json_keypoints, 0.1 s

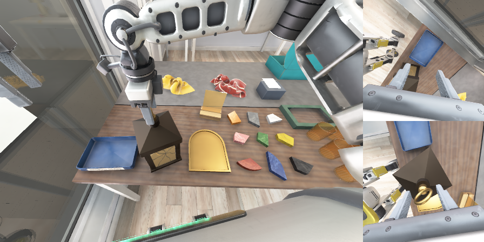R 382 24 1075, 0 0 -100, 99 -16 0, 58. L 392 267 1182, 0 0 -100, 98 20 0, 60. Base. Head -11 50. Camera 115 -15 1340, 62 -13 -77, -20 -98 0
{"right": {"points": [381.9, 23.9, 1195.1, 343.5, 29.8, 1075.1, 420.4, 17.3, 1075.1]}, "left": {"points": [391.9, 266.5, 1302.0, 431.6, 274.6, 1182.1, 353.2, 258.6, 1181.8]}, "base": [0.0, 0.0, 0.000], "head": [-0.200, 0.880]}

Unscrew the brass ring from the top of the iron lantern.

{"right": {"points": [381.2, 24.3, 1194.9, 361.7, 39.7, 1074.9, 400.3, 8.2, 1074.9]}, "left": {"points": [391.9, 266.7, 1301.5, 431.5, 274.7, 1181.7, 353.1, 258.7, 1181.4]}}
